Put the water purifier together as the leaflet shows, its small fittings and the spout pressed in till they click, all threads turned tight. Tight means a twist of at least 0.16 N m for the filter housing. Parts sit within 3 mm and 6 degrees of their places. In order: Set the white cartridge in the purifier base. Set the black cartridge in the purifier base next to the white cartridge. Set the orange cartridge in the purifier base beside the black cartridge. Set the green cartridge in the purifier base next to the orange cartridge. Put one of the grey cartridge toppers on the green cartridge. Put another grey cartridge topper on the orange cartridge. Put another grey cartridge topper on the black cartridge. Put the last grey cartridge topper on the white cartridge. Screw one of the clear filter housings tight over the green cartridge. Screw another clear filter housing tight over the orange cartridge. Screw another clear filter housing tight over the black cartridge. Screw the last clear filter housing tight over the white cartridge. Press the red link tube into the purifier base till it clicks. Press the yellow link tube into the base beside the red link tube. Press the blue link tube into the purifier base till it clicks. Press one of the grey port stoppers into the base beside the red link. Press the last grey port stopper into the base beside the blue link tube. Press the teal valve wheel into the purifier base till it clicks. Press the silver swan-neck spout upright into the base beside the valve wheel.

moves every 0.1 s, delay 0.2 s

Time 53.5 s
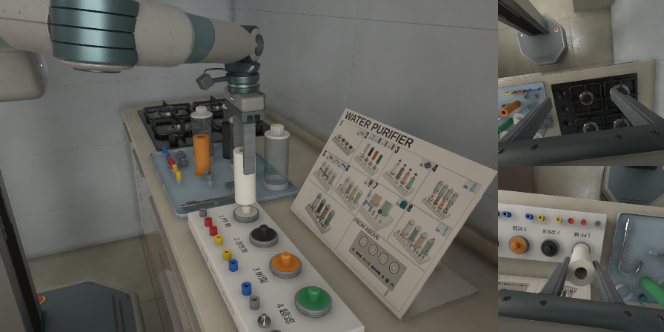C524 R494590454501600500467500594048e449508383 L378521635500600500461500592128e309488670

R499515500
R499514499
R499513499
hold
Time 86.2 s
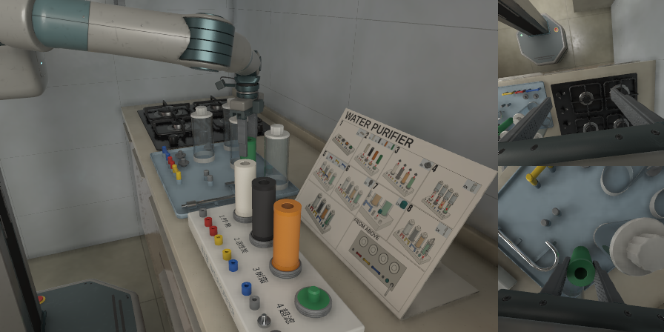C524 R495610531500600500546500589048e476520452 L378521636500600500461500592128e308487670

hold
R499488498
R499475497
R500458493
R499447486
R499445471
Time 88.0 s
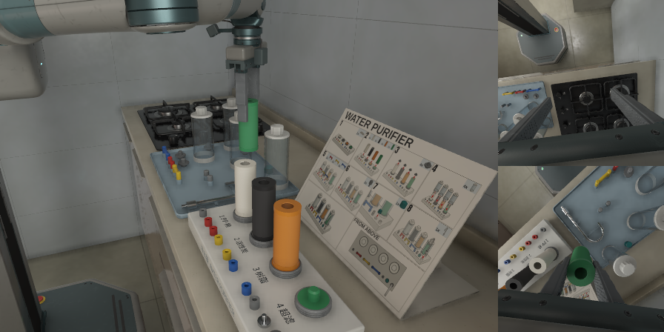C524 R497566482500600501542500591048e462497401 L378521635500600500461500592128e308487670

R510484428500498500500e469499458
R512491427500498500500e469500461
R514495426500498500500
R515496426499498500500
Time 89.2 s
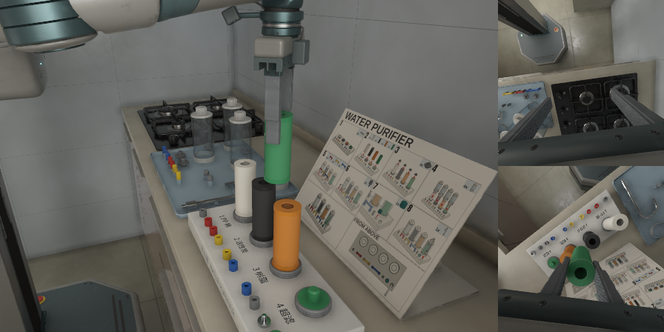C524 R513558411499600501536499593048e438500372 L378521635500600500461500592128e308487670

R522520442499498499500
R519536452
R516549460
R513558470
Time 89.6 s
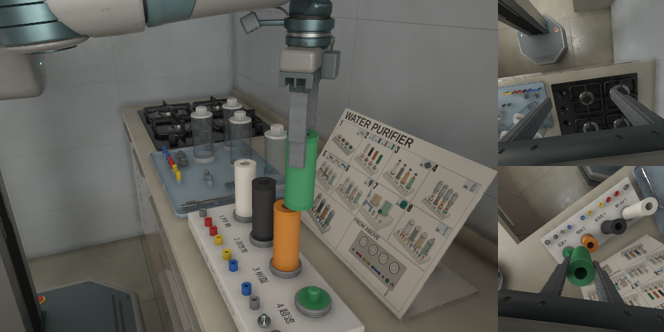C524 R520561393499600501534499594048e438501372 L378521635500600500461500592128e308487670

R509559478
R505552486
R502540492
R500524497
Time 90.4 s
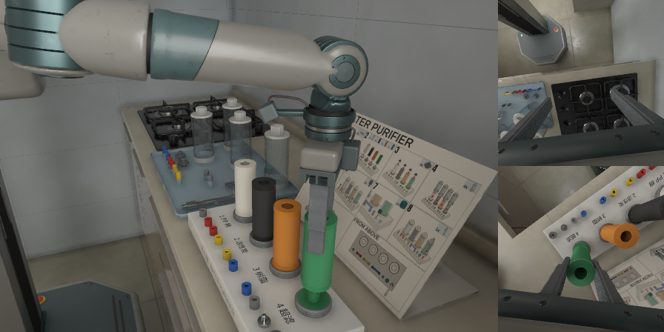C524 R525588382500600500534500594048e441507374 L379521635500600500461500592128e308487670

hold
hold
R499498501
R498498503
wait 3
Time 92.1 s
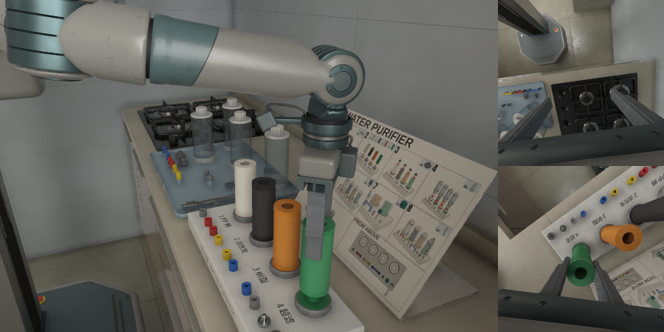C524 R524591382500600500534500594048e440508374 L378521635500600500461500592128e308487670

R499513500
R499509500
hold
hold
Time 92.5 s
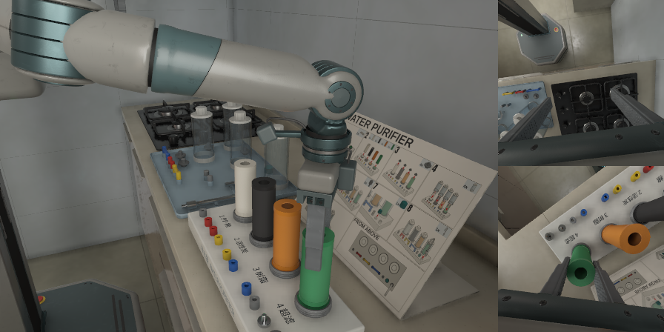C524 R524596382500600500534500594048e441510375 L379521635500600500461500592128e308487670

hold
hold
R499501500500500500516
hold
hold
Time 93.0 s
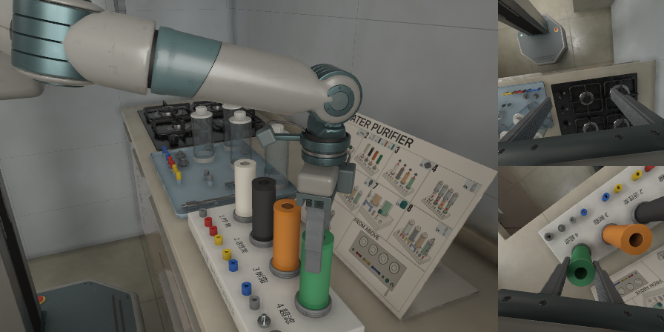C524 R524596382500600500534500594048e441510375 L378521635500600500461500592128e308487670

hold
hold
hold
R498486501
R498474502
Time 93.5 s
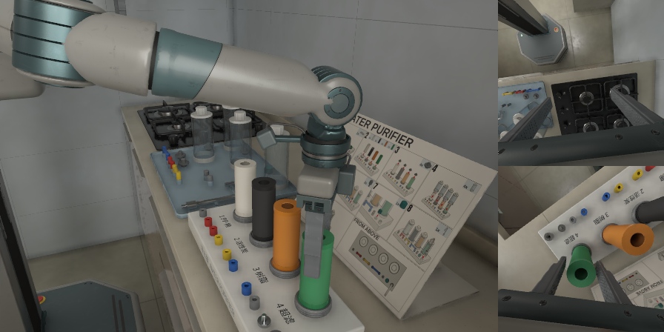C524 R524597382500600500534500594064e441510375 L378521635500600500461500592128e308487670

R496458505
R494450510
R489453520e493485494 Le501499500
R483463531500499500468
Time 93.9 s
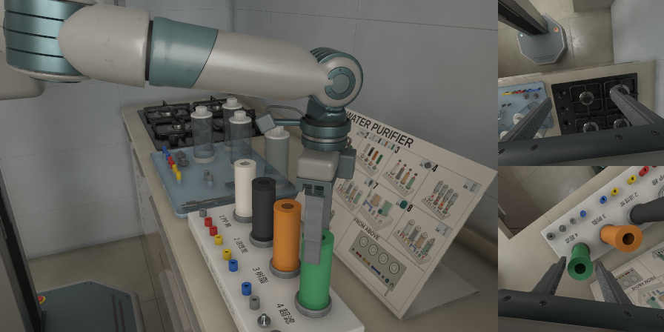C524 R524587383500600500534500594064e439507373 L379521635500600500461500592128e308487670

R476478545500498500500
R471489556500496499500
R468496563500496499500
R466499566500495499500
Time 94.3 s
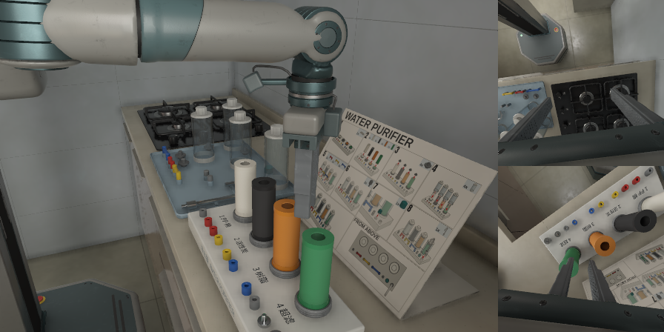C524 R517578398501600500531500595032e436504370 L378521635500600500461500592128e308487670

R465501568500495499500
R465501568500495499500
R465501568500495499500e510497508 Le502500500
R465501568500495499500
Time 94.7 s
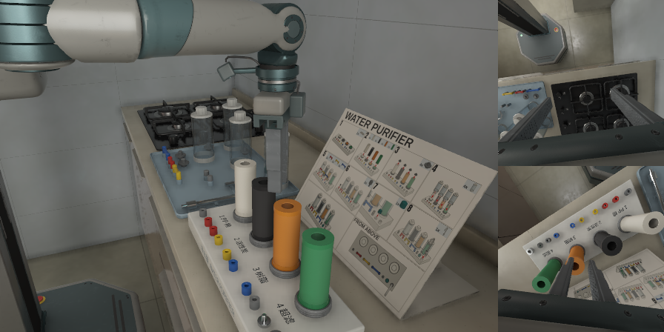C524 R506578419503600499526501596032e435505369 L378521635500600500461500592128e308487670

R465501568500495499500
R465501568501495499500
R465501568501496498500
R465501568501496498500
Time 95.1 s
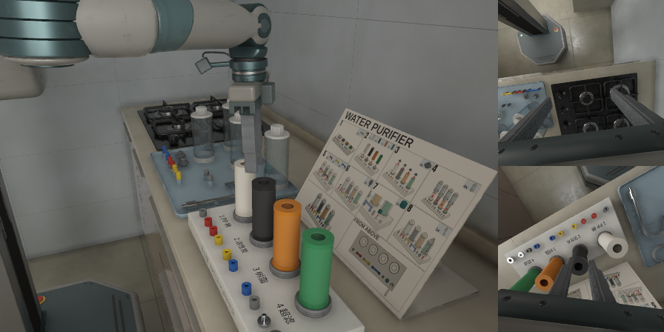C524 R495578440505600498521501598032e440504373 L378521635500600500461500592128e308487670

R465502567500495499500e531498531
R466504567500495499500e535497538
R466507567500495499500e537498543
R466510566500495499500e537502546
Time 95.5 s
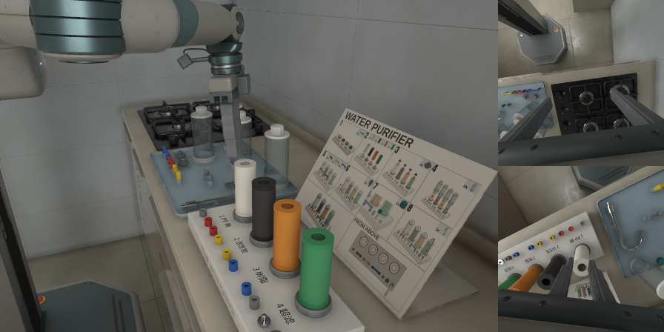C524 R485580462507600498516501599032e449504382 L378521635500600500461500592128e308487670

R466514565501495499500e537506552
R466516565501495499500e536507555
R467517565501496498500
R466518565501496498500
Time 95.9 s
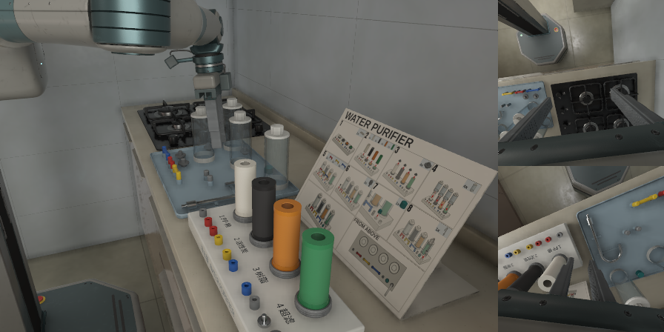C524 R475584483509600498511501599032e460504398 L378521636500600500461500592128e308487670

R467517565501496498500
R467517565501495498500
R467517565500495499500e523515577
R466518565500495499500e519515578 Le503503501
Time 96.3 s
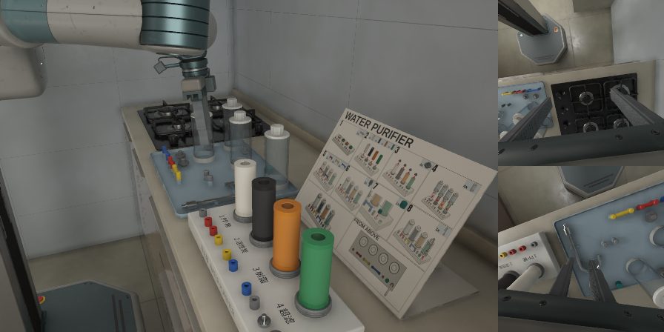C524 R466589501511599499507500600032e471509419 L378521636500600500461500592128e308487670

R466518564500495499500e514515580
R466518564501495498500e509517578
R467517564501495498500
R467518564501496498500
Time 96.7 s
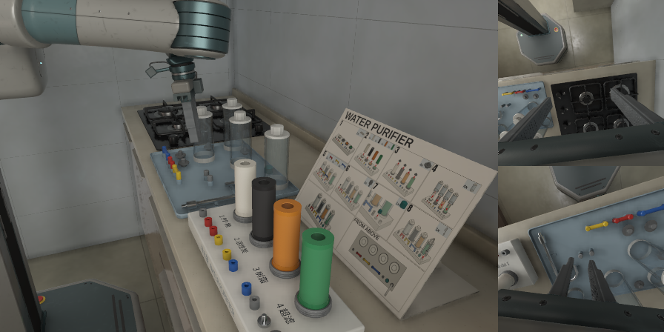C524 R455595522512599499502501600032e476513444 L378521636500600500461500592128e309488670

R467519563501496498500
R468522560501496498500
R474528550
R480534538
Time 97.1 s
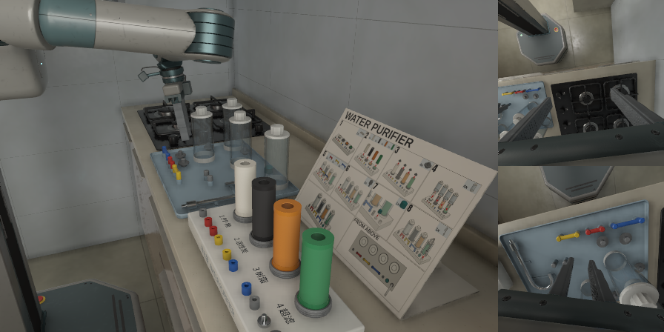C524 R445601543514599500497501600032e475520469 L378521636500600500461500592128e309488670

R488535523
R493532512
R497522504
hold
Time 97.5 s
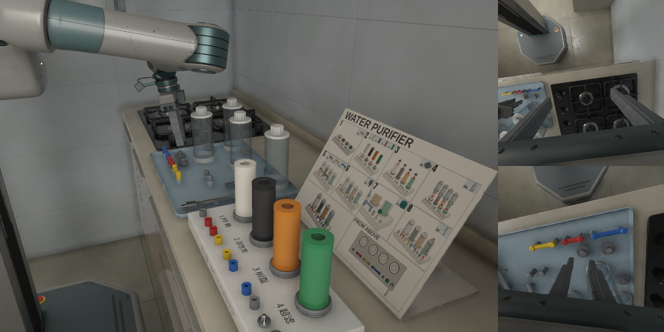C524 R440612553515599500496501600032e471528480 L378521636500600500461500592128e309487670

hold
hold
hold
hold
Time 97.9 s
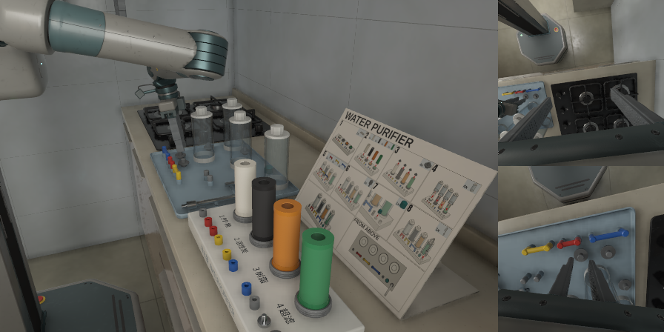C524 R440615553515599501496500600032e471530481 L378521636500600500461500592128e309488670

hold
hold
R500499497
hold
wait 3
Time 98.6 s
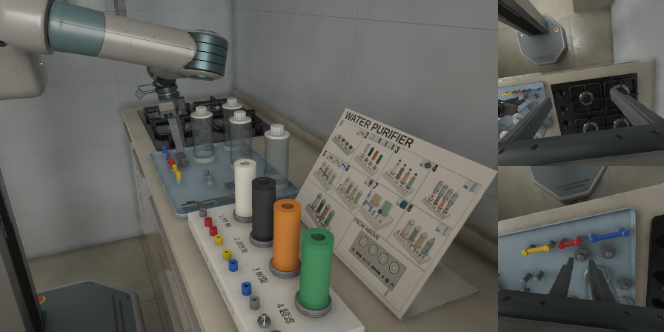C524 R440615553515599501496500600032e471530480 L378521636500600500461500592128e309488670

R500507499
R501515499
R501523499500500501500
R500525499
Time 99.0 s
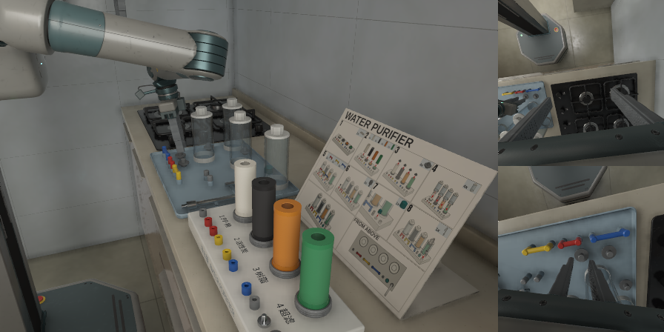C524 R440618553515599500496500600032e471531480 L378521636500600500461500592128e309488670

R500522499
R499517499
hold
R500504499
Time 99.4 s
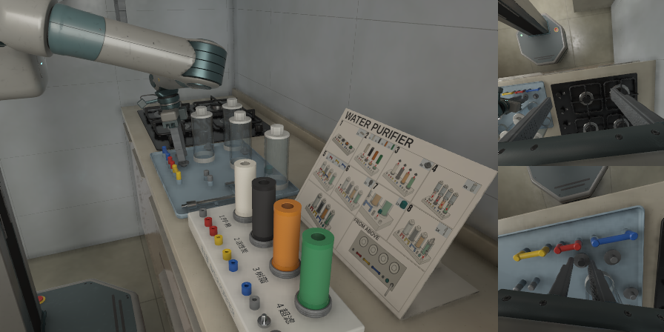C524 R440625553514599500496500600032e469536480 L378521636500600500461500592128e309488670

hold
R499500498500500500468
hold
hold
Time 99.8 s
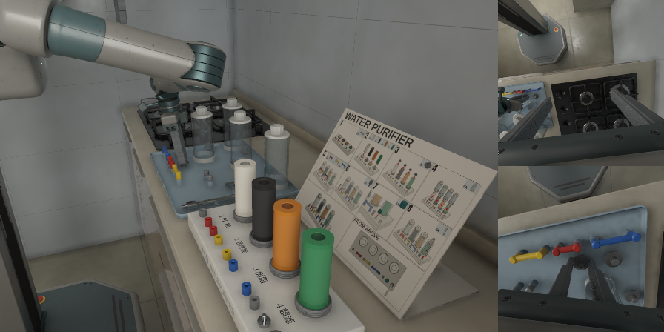C524 R441626553514599500496500600015e469536480 L378521636500600500461500592128e309488670

hold
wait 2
R500488499
R501475498
R503459494
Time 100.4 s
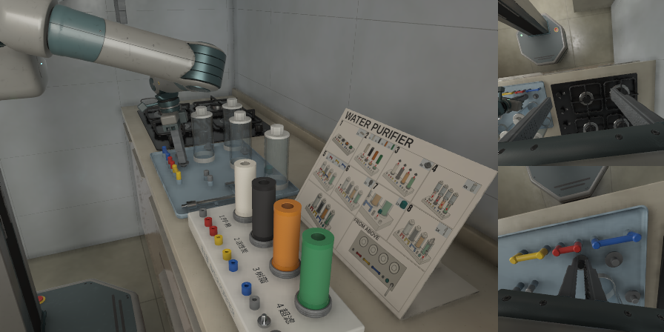C524 R440624553514599500496500600014e469536480 L378521636500600500461500592128e309488670

R506450487
R512451474
R519457460500501500500
R525465447500502500500
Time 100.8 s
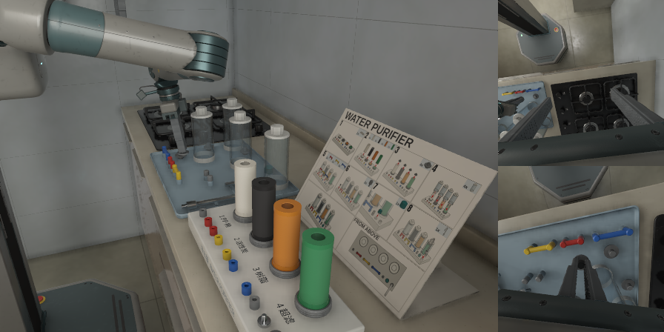C524 R442612550514599501496500600014e472527476 L378521636500600500461500592128e309488670

R528470439e510471435
R530473436500502500500
R530474435499502500500
R530475435499503500500
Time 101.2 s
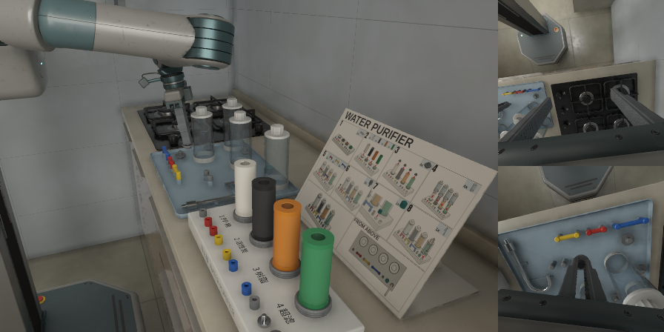C524 R452600530514599501498499600014e476518456 L378521636500600500461500592128e309487670

R530475435499503500500
R530475435500503500500
R531475435500503500500
R531475435e478479428
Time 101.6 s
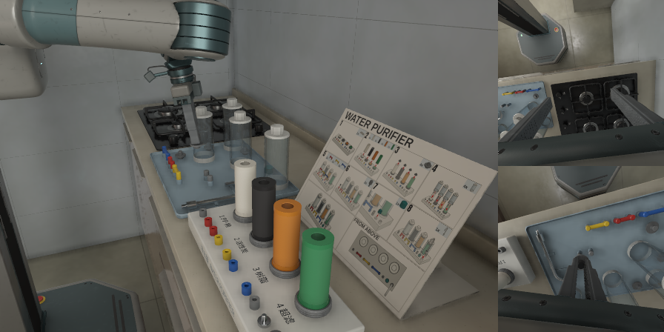C524 R461594512514599500500500600014e474511432 L378521636500600500461500592128e309488670

R531474435499502500500
R530475435499503500500
R530474435
R530475435500503500500
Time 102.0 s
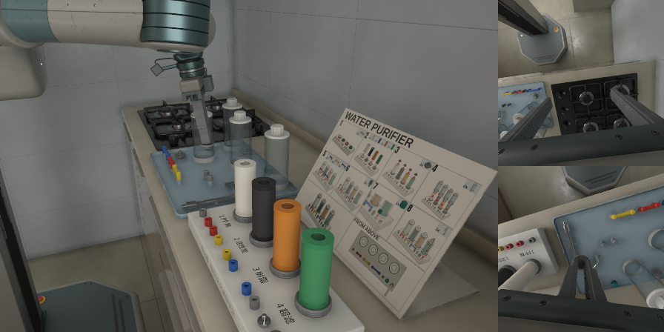C524 R471586492514599500503500600014e466505408 L378521636500600500461500592128e309488670

R531475435e462490443
R531477434500503500500e461491447
R531479434
R531483433499503499500
